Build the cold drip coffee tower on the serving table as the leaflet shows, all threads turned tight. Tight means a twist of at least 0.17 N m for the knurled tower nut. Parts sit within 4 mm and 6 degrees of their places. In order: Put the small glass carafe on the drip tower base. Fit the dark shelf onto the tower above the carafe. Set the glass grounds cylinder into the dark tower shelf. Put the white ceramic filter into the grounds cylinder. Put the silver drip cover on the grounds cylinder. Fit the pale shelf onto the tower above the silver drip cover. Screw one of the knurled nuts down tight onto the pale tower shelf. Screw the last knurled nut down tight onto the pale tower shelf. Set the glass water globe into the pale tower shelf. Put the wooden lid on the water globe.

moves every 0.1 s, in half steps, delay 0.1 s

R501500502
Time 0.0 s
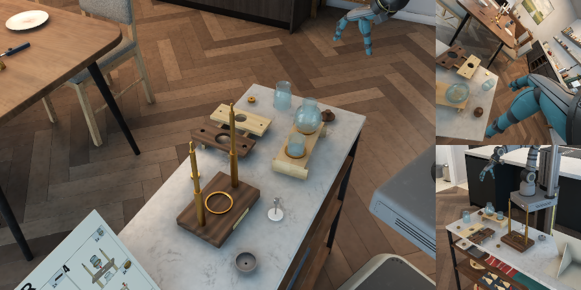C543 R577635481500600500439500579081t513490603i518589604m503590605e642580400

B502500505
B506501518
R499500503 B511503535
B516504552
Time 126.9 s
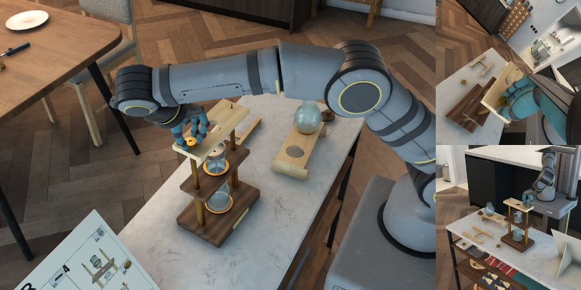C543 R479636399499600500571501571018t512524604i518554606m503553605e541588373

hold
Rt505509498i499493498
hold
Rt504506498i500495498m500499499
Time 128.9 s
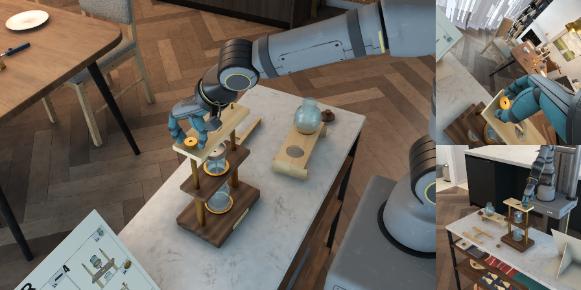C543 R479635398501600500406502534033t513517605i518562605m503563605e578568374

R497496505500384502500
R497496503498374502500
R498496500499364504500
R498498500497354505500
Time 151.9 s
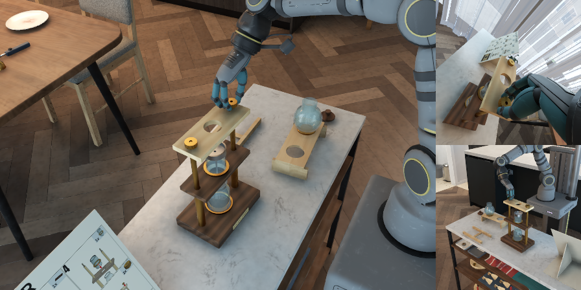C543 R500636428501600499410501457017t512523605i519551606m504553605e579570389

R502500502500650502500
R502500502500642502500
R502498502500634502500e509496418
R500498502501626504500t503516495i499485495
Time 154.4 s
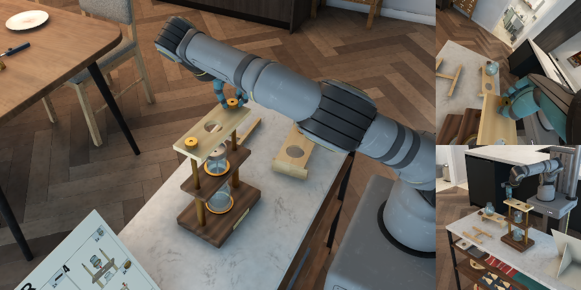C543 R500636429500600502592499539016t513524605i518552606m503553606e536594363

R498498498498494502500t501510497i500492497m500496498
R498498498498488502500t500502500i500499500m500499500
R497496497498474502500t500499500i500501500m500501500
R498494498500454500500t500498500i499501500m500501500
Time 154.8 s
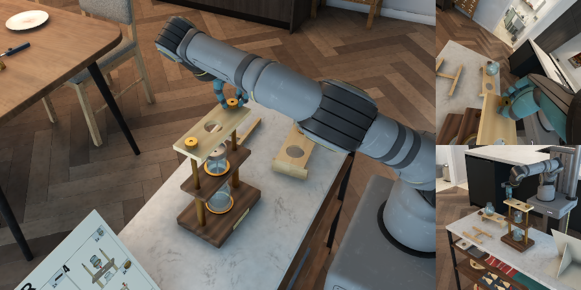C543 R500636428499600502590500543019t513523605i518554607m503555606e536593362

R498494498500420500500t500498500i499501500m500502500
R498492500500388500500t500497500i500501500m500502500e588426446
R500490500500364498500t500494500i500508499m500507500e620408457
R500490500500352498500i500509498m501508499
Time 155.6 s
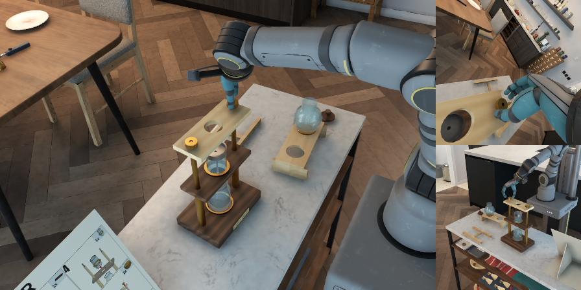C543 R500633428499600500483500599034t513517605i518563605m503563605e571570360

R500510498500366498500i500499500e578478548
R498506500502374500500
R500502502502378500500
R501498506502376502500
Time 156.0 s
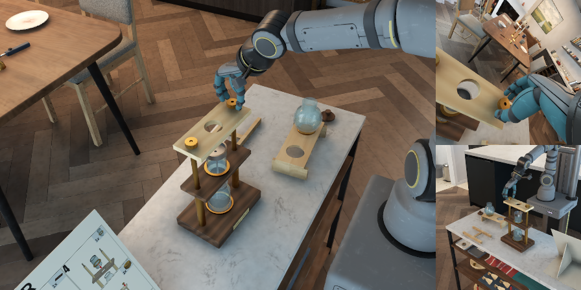C543 R500634427500600499423501564033t513516605i518562605m504562605e582567367

R501498504502372502500
R499498504502364502500
R498498502500358502500
R498498502500352502500
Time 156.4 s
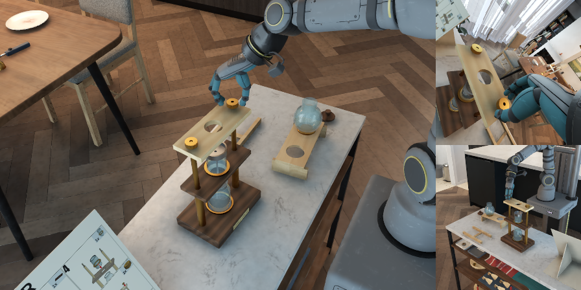C543 R500634427501600500400501499033t513516605i518562605m504562605e581568380

R500498502500350502500e474544641
R503500503500350502500
R503502503500350502500
R503506503500352500500
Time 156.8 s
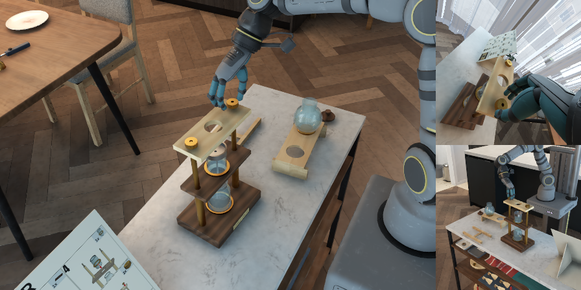C543 R500634427500600501431501427033t513516605i518562605m504562605e577576401

R503510503500360498500
R503510503500398498500
R502506502498440498500
hold
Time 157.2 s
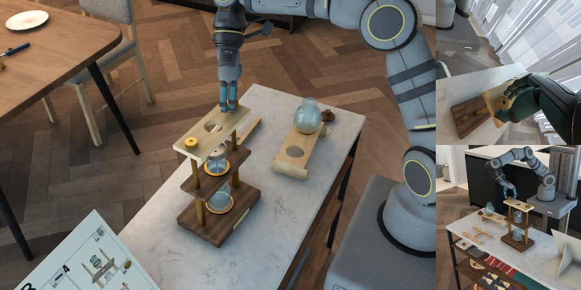C543 R500636428500600500487500401033t513516605i518562605m504562605e566587412

hold
hold
hold
Rt500506500i500496500m500495500
hold
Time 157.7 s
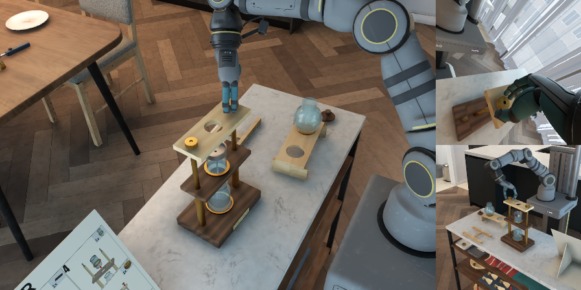C543 R500636428500600500491500400033t513516605i518562605m504562605e565588413

R502500502500502500500t500506500i500496500m500495500
Rt500506499i500496500m500495500
Rt500501499i500496500m500496500
R502498500500502500500t500501499i500498500m500499500
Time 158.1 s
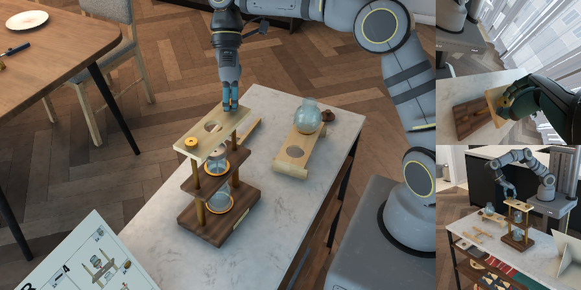C543 R500636428500600500490500401021t512522605i518556605m504555605e566587412

Rt501505499
R500498500500506500500t501509498i500497499m500499499
R500498500500524500500t501506499i500499499m500500499
R500498498500548500500t501506499i500498500m500499500
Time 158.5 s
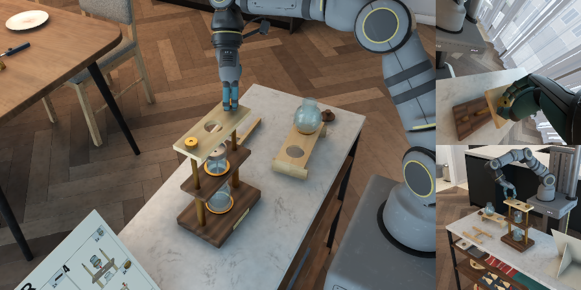C543 R500636428500600500487500401020t512523604i518555605m504554605e566587412

R500498498502584500500t501507499i500498500m500499500
R500498498500614500500
R500498498500634500500t502509498i500497499
R500498498500646502500t503510497m500499499
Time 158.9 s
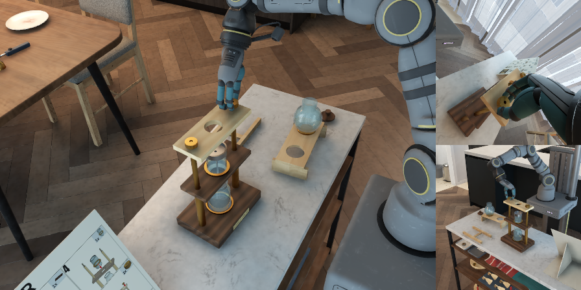C543 R500636428500600501448501415019t511523605i518555605m504554605e572581408

R500498498500648502500t503512497i499496498m500498499
R500498498500650502500
R498498498500650502500
R498498498500650502500i500496499
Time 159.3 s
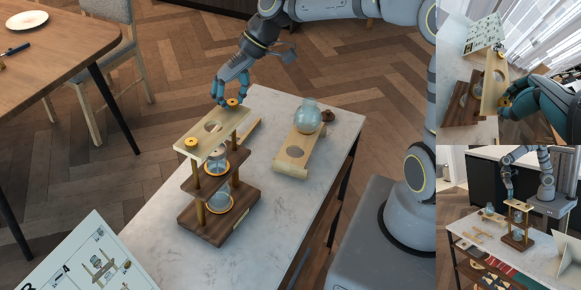C543 R500636428501600501401501487018t511523604i517554604m504553604e581569383

R498496498500646502500
R498494500501640504500t504511497e493500401
R496494499501636504500e469508404
R496496501503634503500
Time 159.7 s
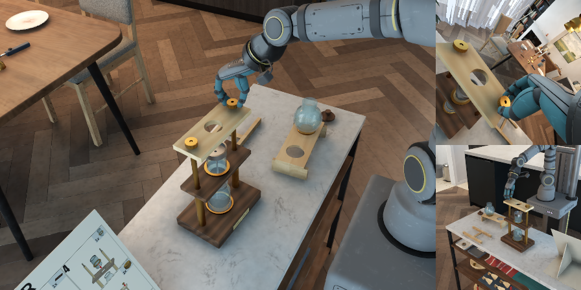C543 R500635428501600499419501559018t511524604i518555605m503554605e582568367

R496496501502638502500e400540389
R497498503502642502500
R497502503502646500500
R497504503500648500500
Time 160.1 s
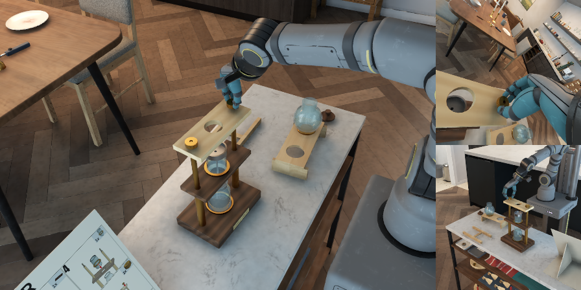C543 R500635428499600500480500598018t512525604i518556605m503555605e565575350

R498504502500650500500
R499504504500650500500
R498506502500650500500
R501506504500648498500e395580591
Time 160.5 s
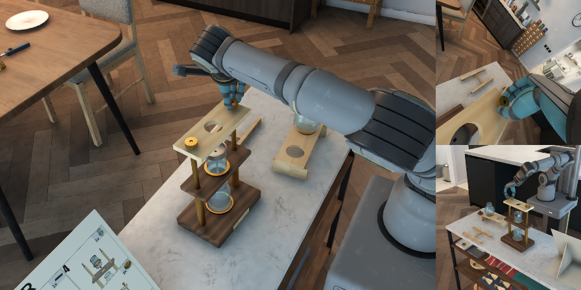C543 R500635428499600500557500582018t512525604i518556605m503554605e543590349

R500504502500622498500
R500504502498578498500
hold
hold
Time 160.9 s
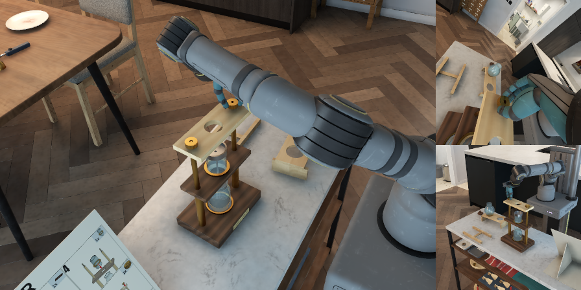C543 R500635428500600501590500543018t512525604i518555605m503554604e534598360

R500502502500504500500
hold
hold
R500500502
hold
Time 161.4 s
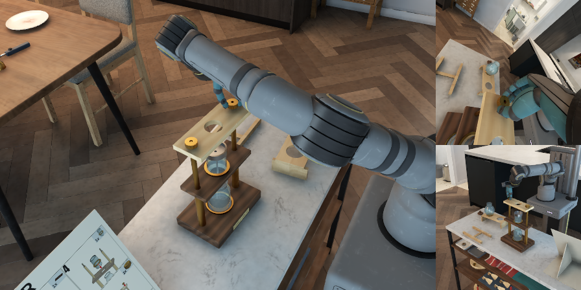C543 R500635428500600501591500541018t512525604i518555605m503554604e534598361

hold
hold
R500500502
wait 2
Rt501509498i500494499
Rt501508498
R500500502500498500500t501504499i500497499m500499499
R500502502500496500500t501500500i499500500m500501500
R500500502500482500500t500499500i500501500
R500498502500466500500t500498500i500502500m500502500
R500496502500434500500t500498500i500503500m500503500
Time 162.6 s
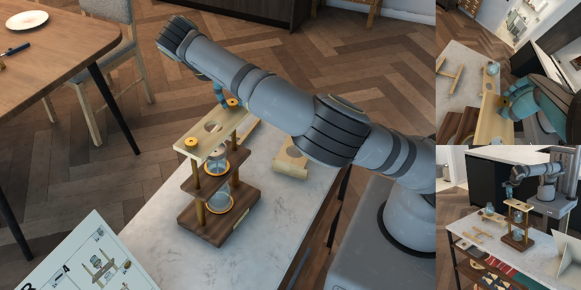C543 R500635428500600501588500548021t512523604i518557605m503555604e535597359

R500494502500400500500t500496500i500504500m500504500
R500492500500372498500i500504500m500504500
R500492500500358498500t500496500i500502500m500503500e619408447
R500494500502352498500m500503501e637400480
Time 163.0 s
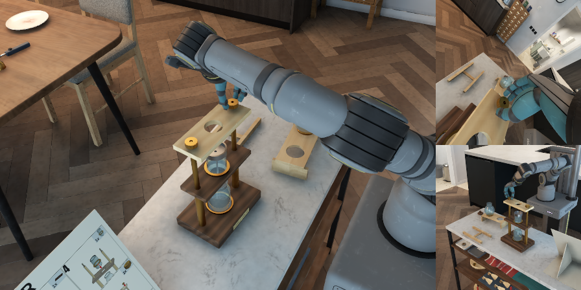C543 R500634428500600500547500588029t512519604i518561605m503560604e546587348

R500496500502352500500
R500500500502350500500i500501500
R500500500500350500500t500499500
R498506500500354500500
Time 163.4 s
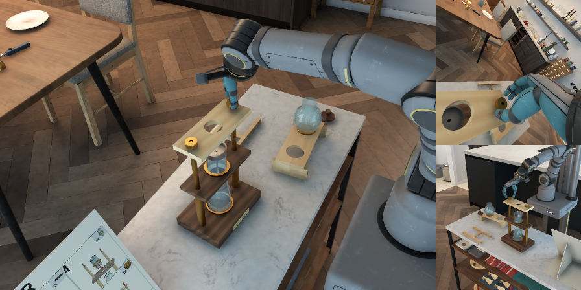C543 R500633428500600500479500598032t512518604i518561605m503561605e564575350

R498510500500362498500
R498512500500366498500
R498508502502368500500
R501502504502364502500
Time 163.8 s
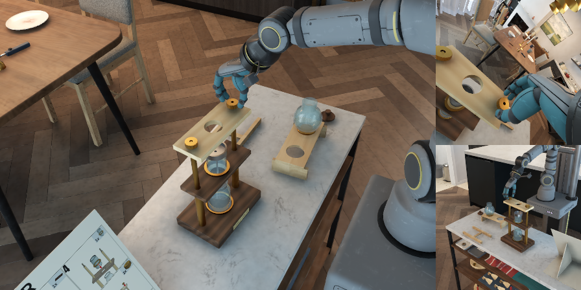C543 R500634427501600499413501550032t512517604i518562605m503561605e582567369

R499500504502360502500
R498496502500354502500
R498498502500350502500
R500498502500350502500
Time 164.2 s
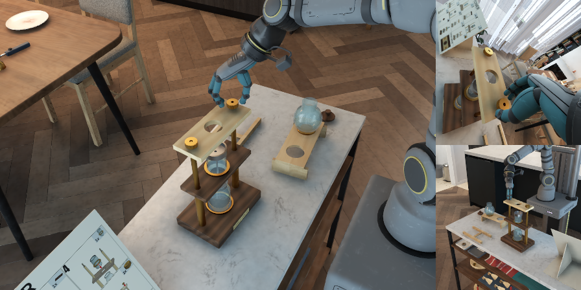C543 R500634427501600500401501486032t512517604i518562605m503561605e581568380

R503502503500350502500
R502504502500350502500
R503508503500352500500
R503510503498366498500
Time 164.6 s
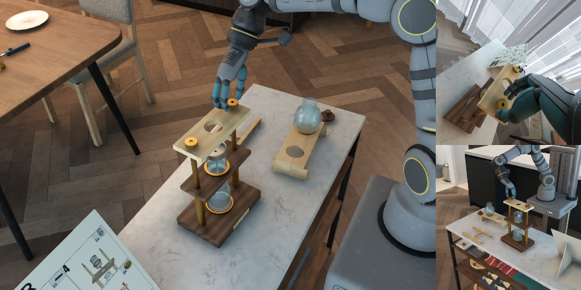C543 R500634427499600501451501413032t512517604i518562605m503561605e573579405

R503508503498406498500
hold
R502502500500480500500
hold
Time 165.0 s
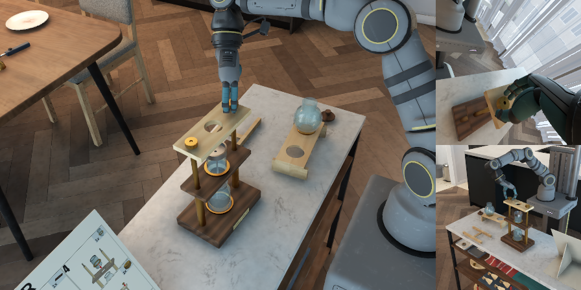C543 R500636428500600500490500401032t512517604i518562605m503561605e565587411

hold
Rt500501500m500499500
Rt500505500i500496500m500495500
hold
Ri500496500m500495500
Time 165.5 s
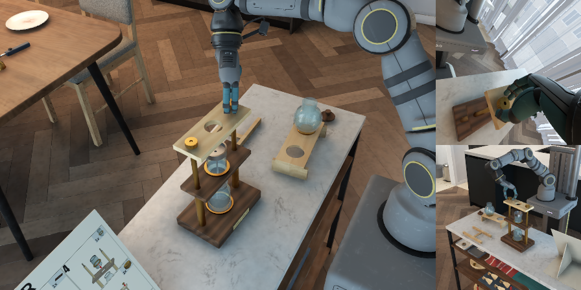C543 R500636427500600500491500400028t512519604i518560605m503559605e565587411

Rt500499500i500496500m500495500
Ri500496500
Ri500496500
Rt501504500i500499500
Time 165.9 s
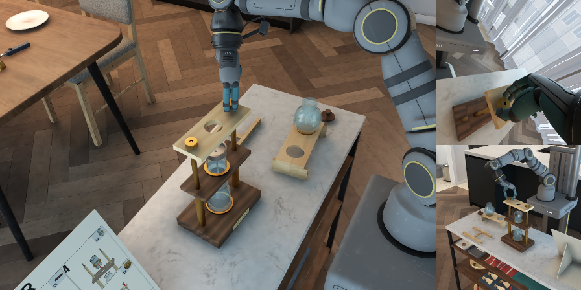C543 R500636427500600500490500400023t512520604i518556605m503554605e565587411

Rt501509499i500497499m500498499
Rt500503500i500499500m500500499
Rt500502500i500498500m500499500
R500498500t501506498i500496499m500497499
Rt501510497i500493498m500496499
R500498500500516500500
R500498500500538500500t501511498i499493498m500496499
R500498500500574500500
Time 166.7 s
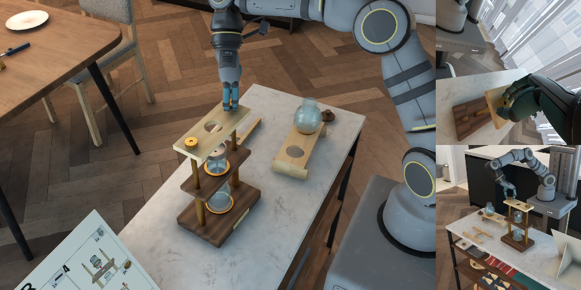C543 R500636428500600500489500401018t513522604i518553605m503552605e565586411

R500498500500606500500
R498498500500630500500
R498498500500644500500t502508498i500496499m500498499
R498498500500648500500
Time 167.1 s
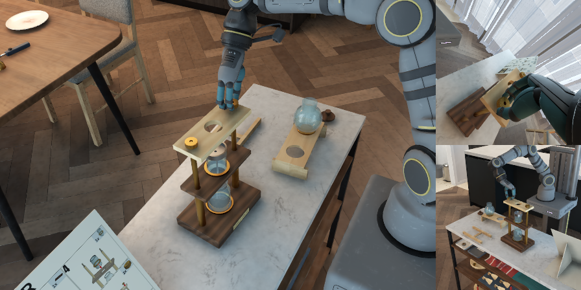C543 R500636427500600501445501416018t512522604i517552605m503551605e574578404

R500498500500648502500t502509498
R500498502500648502500t503510498i500495499
R500498502500648502500t503511497
R500498502500644502500i499494498m501497499
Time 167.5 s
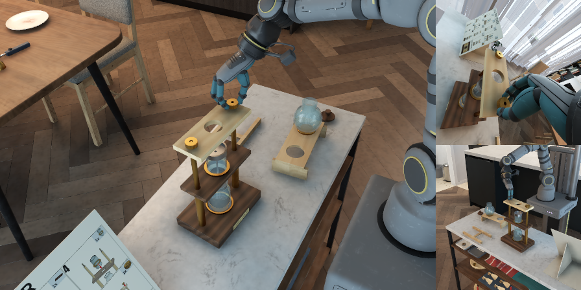C543 R500636428501600500400501490018t511522604i518553605m503552605e581568380

R500496500500638502500i499493498m501496499e504496405
R500496500500632502500t503509498
R498496500502630502500e462510420
R498496500502630502500e434520416
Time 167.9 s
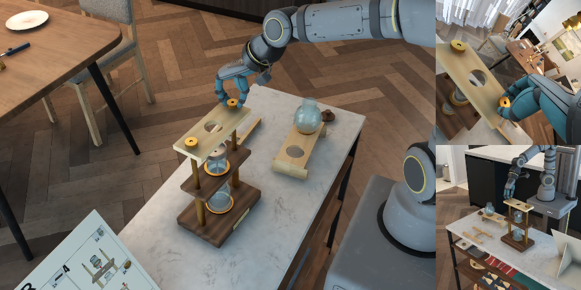C543 R500636428500600499420501561018t512523604i518554605m503553606e581568366

R498496500502636502500
R498498500502642500500
R498500500502646498500
R498502500500648498500
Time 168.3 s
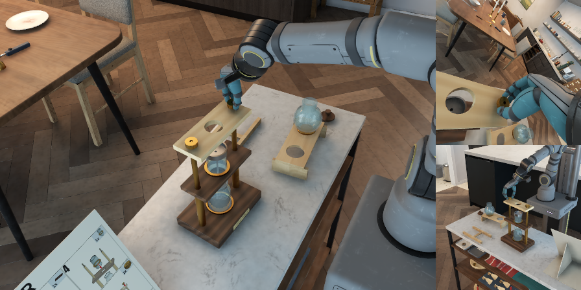C543 R500635428499600500471500596018t512523604i518554606m504553606e570572355

R498502500500648498500
R500502500500648500500
R500502498500648498500e381590563
R500502498500638498500t503508498i500493498
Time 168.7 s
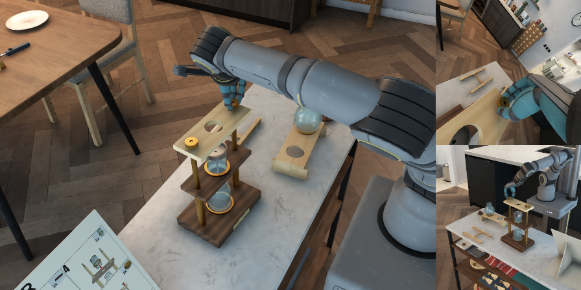C543 R500635428499600501549500587018t512523604i518553605m504552606e547586350

R500502498498600498500
hold
R498500498t504509498m500496498
hold
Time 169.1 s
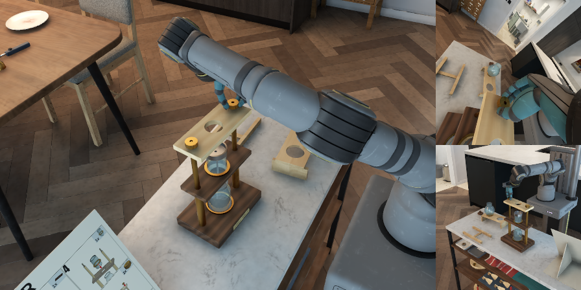C543 R501636428500600501591500542018t512522604i518553605m504552605e535596361

Rt503510498
R498500502500500500500
hold
hold
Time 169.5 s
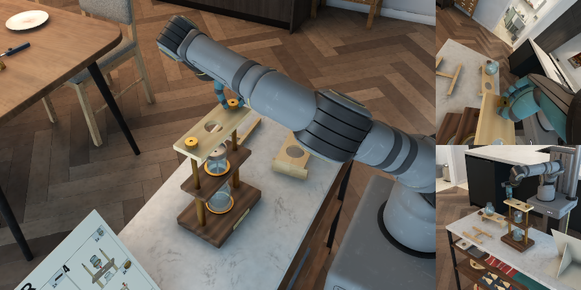C543 R501636428500600501591500540018t512522604i518553605m503551605e534597361

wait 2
R498498500498496500500t502506499i499496499m500498499
R498498498498490500500t500501500i500499500m500499500
R496496499498476498500t500499500i500501500m500501500
R496494499500456498500t500498500i500502500m500502500
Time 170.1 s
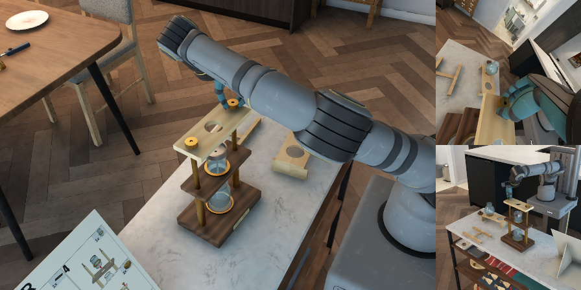C543 R501636428500600501591500542019t512521604i518553605m503552605e535596360

R496492499500420498500t500498500i500502500m500503500
R498490498500388500500t500497500i500502500m500503500
R498490498500366500500t500495500i500507500m500508500e609414439
R500490500500354500500t501497500m501509500
